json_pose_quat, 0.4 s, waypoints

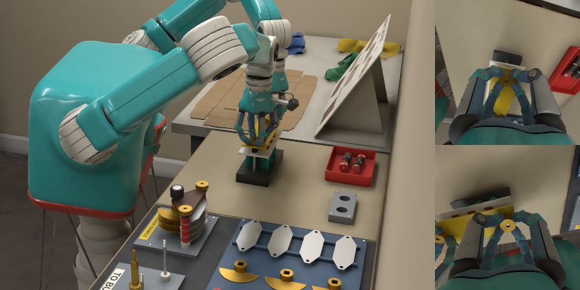R 389 -40 915, -1 0 -100, -95 -32 1, 20, tips 0 -16 123, 17 0 123, 0 17 122, -16 0 122. L 420 93 916, 0 1 -100, 71 71 0, 20, tips 0 15 123, 17 0 123, 0 -18 123, -17 0 123. Base. Camera 401 -1384 1536, -7 90 -43, 100 8 1
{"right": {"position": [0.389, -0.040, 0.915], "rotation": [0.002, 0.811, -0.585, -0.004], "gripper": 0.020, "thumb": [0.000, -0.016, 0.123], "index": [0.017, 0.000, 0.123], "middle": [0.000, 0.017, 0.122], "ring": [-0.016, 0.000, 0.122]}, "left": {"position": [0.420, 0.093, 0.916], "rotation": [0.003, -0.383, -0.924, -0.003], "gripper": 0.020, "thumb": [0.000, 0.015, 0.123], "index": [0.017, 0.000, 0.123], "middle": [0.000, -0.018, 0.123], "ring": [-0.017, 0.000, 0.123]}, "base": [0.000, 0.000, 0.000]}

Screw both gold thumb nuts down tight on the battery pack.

{"right": {"rotation": [0.003, 0.445, -0.895, -0.002], "gripper": 0.005, "thumb": [0.000, -0.004, 0.116], "index": [-0.002, 0.000, 0.112], "middle": [0.000, -0.002, 0.112], "ring": [0.002, 0.000, 0.112]}, "left": {"position": [0.420, 0.092, 0.916], "rotation": [0.005, -0.769, -0.639, -0.002], "gripper": 0.006, "thumb": [0.000, 0.007, 0.119], "index": [0.001, 0.000, 0.116], "middle": [0.000, -0.003, 0.115], "ring": [-0.002, 0.000, 0.116]}}
